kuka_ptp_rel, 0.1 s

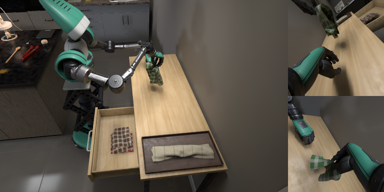R joints 79 30 -60 88 63 -77 20, 581 -54 1111, 0 0 -100, 86 51 0, 0, tips 15 33 124, 23 47 124, 2 47 126, -13 47 121, -27 49 109. L joints 44 29 -29 71 85 -74 -63, 566 143 926, 6 -24 -97, -27 93 -24, 22, tips 15 -28 124, 21 -66 125, 4 -66 126, -12 -66 122, -27 -68 109. Torso joints 318. Base. Camera 354 -1139 1863, 9 71 -70, 99 -12 0

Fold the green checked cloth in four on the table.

L: GRIP(22.2)
